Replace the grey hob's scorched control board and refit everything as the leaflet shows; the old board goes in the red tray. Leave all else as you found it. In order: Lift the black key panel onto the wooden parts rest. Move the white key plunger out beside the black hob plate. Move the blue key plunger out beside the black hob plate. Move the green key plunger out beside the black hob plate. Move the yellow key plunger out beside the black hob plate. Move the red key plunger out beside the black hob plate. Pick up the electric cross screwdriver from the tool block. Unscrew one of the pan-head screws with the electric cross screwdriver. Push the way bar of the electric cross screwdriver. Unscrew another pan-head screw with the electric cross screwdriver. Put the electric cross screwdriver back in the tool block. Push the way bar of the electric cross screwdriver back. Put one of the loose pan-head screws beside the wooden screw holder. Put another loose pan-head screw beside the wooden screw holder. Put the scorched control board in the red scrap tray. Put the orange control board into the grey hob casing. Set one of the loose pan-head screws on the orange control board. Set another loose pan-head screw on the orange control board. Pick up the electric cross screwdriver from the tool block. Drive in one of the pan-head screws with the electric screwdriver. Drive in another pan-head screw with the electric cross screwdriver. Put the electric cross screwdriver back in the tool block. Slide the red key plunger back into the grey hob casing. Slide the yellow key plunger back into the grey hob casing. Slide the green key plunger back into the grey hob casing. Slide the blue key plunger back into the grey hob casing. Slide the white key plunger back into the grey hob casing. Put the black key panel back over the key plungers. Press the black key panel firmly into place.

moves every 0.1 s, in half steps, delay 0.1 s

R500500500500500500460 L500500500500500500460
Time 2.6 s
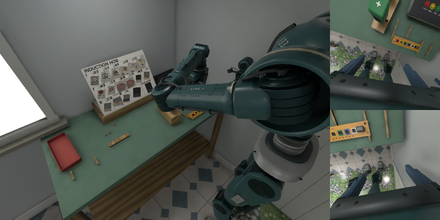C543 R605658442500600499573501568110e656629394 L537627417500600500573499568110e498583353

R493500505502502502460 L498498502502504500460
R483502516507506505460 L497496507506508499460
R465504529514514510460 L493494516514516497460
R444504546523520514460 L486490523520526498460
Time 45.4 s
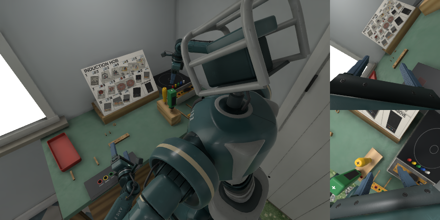C543 R509636465478598505516499599067e595590453 L439662363463505593542590512086e447626245

R495454422503558516500 L520500573488510472500
R497466419505558513500 L526492570490510469500
R499478419506558511500 L529480568492508467500
R500492416508558511500 L529470564493508465500
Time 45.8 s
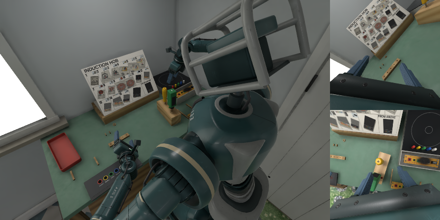C543 R508626448472594520557499582067e596586452 L443661379472520594561579501086e442634256

R504504416508556511500 L527462558493506463500e461480562
R505512432506544509500 L524454550491504463500
R505514454505530505500e455474497 L525450544488504461500
R504508477502516502500 L529448535485504462500
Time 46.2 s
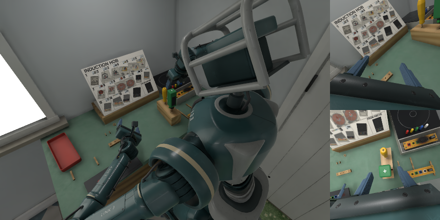C543 R509626431476590537584500554067e585580452 L449653392483531594580560494086e434630270

L534448526483506463500
L540450515481510467500
L544450508480514469500
L553452502480520471500
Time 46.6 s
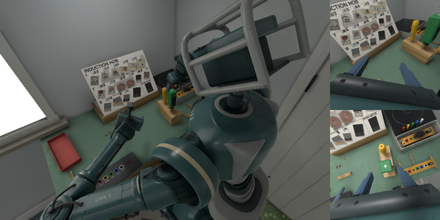C543 R509627428478589540588500548067e582578451 L456641398498545589592535484086e428620280

L558454497483526475500
L564456492485530476500
L569454487490534478500
L568450483494536479500
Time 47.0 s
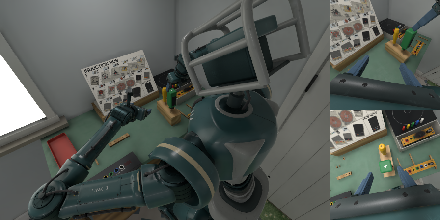C543 R509627428478589540588500548067e582578451 L469631398524554581592514464086e426609285

L562450484499534482500
L546460487499526486500
L529474490500518490500
L513488495
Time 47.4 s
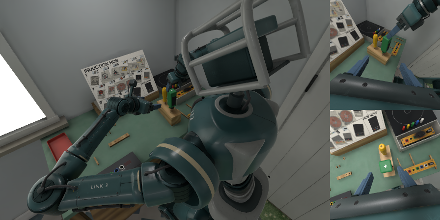C543 R509627428478589540588500548067e582578451 L482621394549551571582502442086e425607288

hold
hold
hold
R497516505
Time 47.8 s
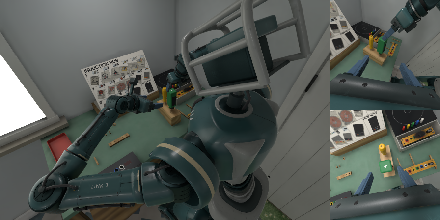C543 R509627428478589540588500548067e582578451 L484619394552550569580500439086e425607289

R496534511500498500500
R493552518500496500500 L500500500
R490566522500496500500
R490568520500496500500
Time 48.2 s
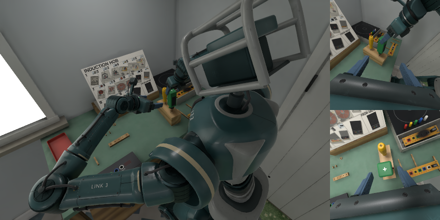C543 R508636431477589540587500550067e582582453 L484619394552550569580500440086e425607288

R493564516
R494552511e501520506
R496538509e498512502
R499520504
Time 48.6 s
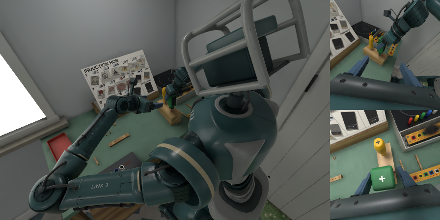C543 R506648434477589539586500551067e581588454 L484619394552550569580500440086e425608288

R500506500
R500500500
hold
R500500500500500500460
R500500500500500500460
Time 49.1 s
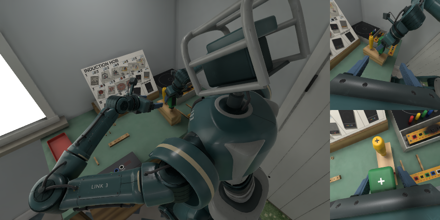C543 R506650435477589539586500551067e581589454 L483619394552550569580500440086e425608288

R500500500500500500460
R500500500500500500460
R500500500500500500460
R500500500500500500490
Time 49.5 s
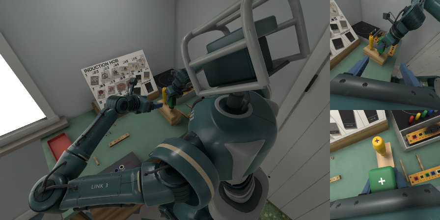C543 R506650435477589539586500551042e581589454 L484619394552550569580500440086e425608288

R500500500500500500490
R500500500500500500490
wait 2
R500498500
R500486500
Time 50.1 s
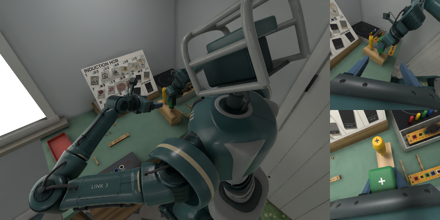C543 R506650435477589539586500551042e581589454 L484619394552550569580500440086e425608288

R500472500
R500450500
R500434500
R500424498
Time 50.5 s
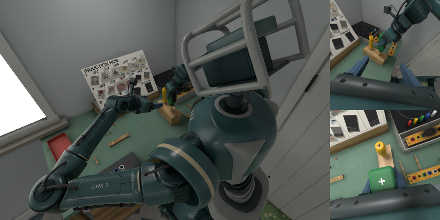C543 R506643435477589539586500551042e582587454 L484619394552550569580500440086e425608288

R500422498500496500500e511466492
R495434495500480500500e519472492
R492452489500462502500
R491472483502448502500
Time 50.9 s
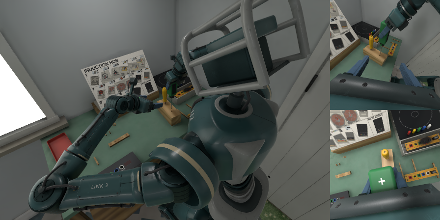C543 R505628434473589536580500560042e585581452 L483619394552550569580500440086e425608288

R490488481502440502500
R488496480500438500500
R488496480500438500500
R490494480502438502500e526514499
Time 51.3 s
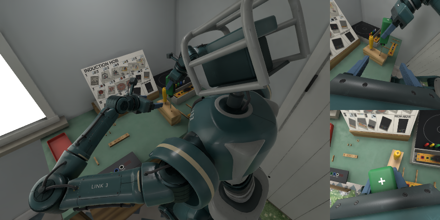C543 R503626430460589520546500589042e592584452 L484619394552550569580500440086e425608288

R492494479502436502500e522510498
R494496479502436500500e514510499
R493496477500436500500
R493496477500436502500
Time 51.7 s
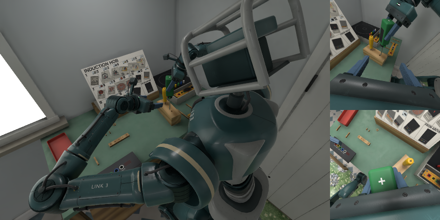C543 R501625425455589500499500600042e596586452 L484619394552550569580500440086e425608288

R494494479502436502500 L500500502
R496496480502438500500 L508508511
R496496478502438500500 L516518521e498500523
R498496478500436502500 L528530537e501500547
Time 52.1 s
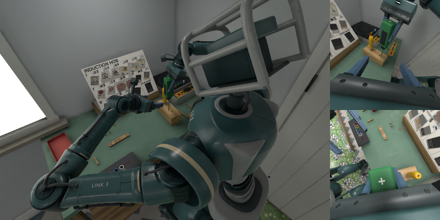C543 R500624420460589478453500588042e594589453 L485620396552550569580500439086e425608290

R499496482500440502500 L536538550
R499496486502452502500 L539544556
R498496490502466500500e478496502 L538542552
R501498494500484500500e490494500 L530532539
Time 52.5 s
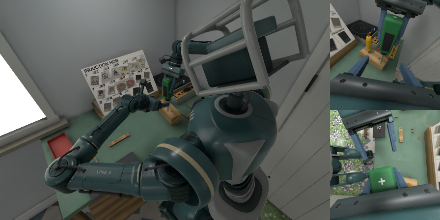C543 R500624416471589464422500562042e588591454 L493629407553550569579500439086e426610302

L519522527
L511510514
R500498500500500500500
hold
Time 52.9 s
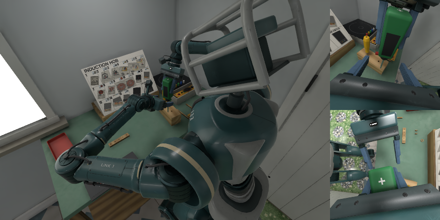C543 R500624416473589463419500559042e587590454 L497633412552550569580500439086e427612310

hold
L511506514
L522512528500498502500
L531516535
L536514530500498502500
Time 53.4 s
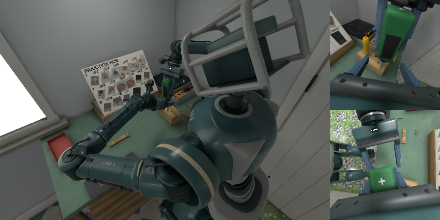C543 R500624416473589463419500559042e586590454 L499634415552550569580500440086e428613314

L535512514
L528506497
L517502493
L505500495
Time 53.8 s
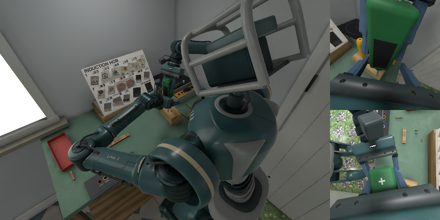C543 R500624416474589463419501559042e586590454 L506636418550551570581501441087e431614321

L487494496
L470486492
R500498500 L456472474
R500498502 L451460455e478472437
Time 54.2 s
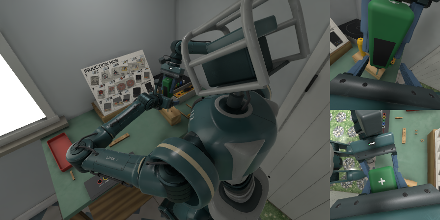C543 R500624416473589463419500559042e586590454 L503635417551551570581501441086e430613319

R506496511500512500500 L448456441e477468421
R512494522500526500500 L449458436500502498500
R517490535500542500500 L451458438
R521488547500556500500 L454462440500502498500
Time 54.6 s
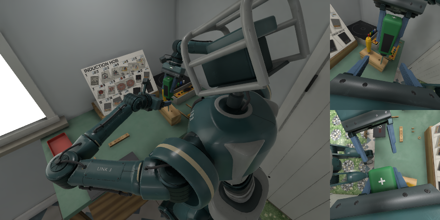C543 R501623418469589466425500566042e590590454 L492626405551550570580501440086e426608303

R526488552500562500500 L464472452
R524488550498564498500 L476480468500502500500
R522492551498564498500e540498488 L489490484
R520492551500564500500e534492487
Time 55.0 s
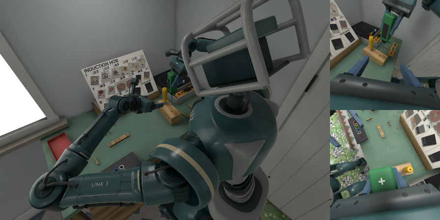C543 R506621429458589483462500593042e601591451 L484619395552550569580500440086e425607289

R520492549500564500500
R517494548500562500500
R517496548500564500500
R517496548498564498500
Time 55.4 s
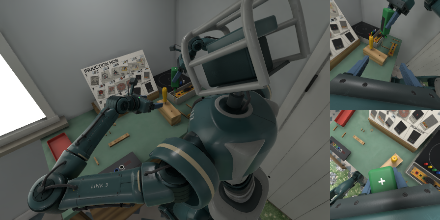C543 R510620440454589505510500600042e607590449 L484619394552550569580500439086e425607288

R516498550498564500500
R512500551500564500500
R511502549500564500500
R510504551498564500500e478484504
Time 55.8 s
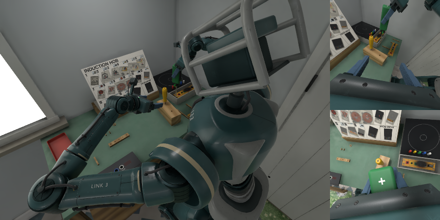C543 R513620451462589526555500583042e606589449 L484619394552550569580500439086e425607288

R510506553498564500500
R508506553500564500500
R509510555500564500500
R507510558500564500500
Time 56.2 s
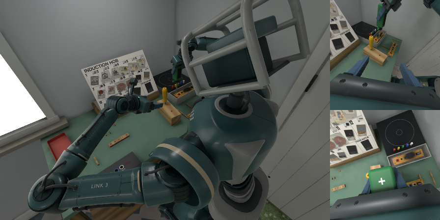C543 R515621463479589540588500547042e601587451 L484619394552550569580500439086e425607288

R505512560500564500500
R504518560498564500500e454492507
R502530561498562500500e454496507
R500542555500554500500e456506506
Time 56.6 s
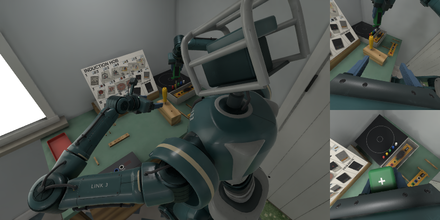C543 R516625476500589545600500499042e591585453 L484619394552550569580500439086e425607288

R503550534502532500500e473514505
R500546512500512500500
R500524500
R500506498500500500500
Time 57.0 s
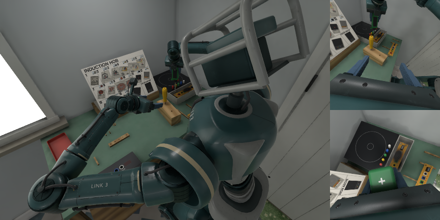C543 R517635484513589544596500473042e585588454 L484619394552550569580500439086e425607288

hold
hold
R502506502500502500500
R503516506500504500500
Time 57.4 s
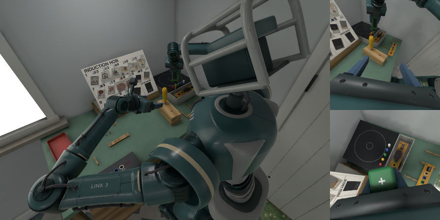C543 R517636484513589544596500472042e585588454 L484619394552550569580500439086e425607288

R503520504
R500518500
R500516500
R500518500
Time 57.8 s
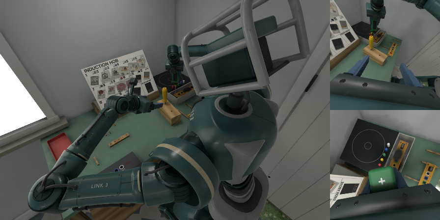C543 R517640485514589544596499471042e585590454 L484619394552550569580500439086e425607288

hold
hold
R500520502
hold
